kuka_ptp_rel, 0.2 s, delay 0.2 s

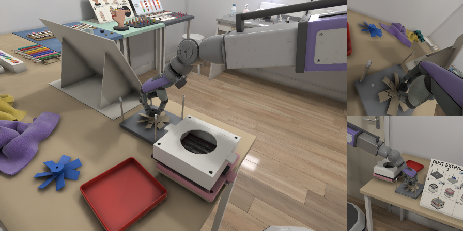R joints 0 74 127 17 -40 -30, 732 49 821, -1 -1 -100, 94 33 -1, 17, tips 15 31 122, 23 64 123, 6 62 123, -8 28 65, -17 31 57. Torso joints 695. Base. Camera 391 517 1216, 40 -71 -58, -85 -52 5

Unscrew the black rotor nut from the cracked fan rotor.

PTP_REL {A1 1.46, A2 0.92, A3 40.4, A4 4.06, A5 -14.92, A6 -21.20}
GRIP(2.4)
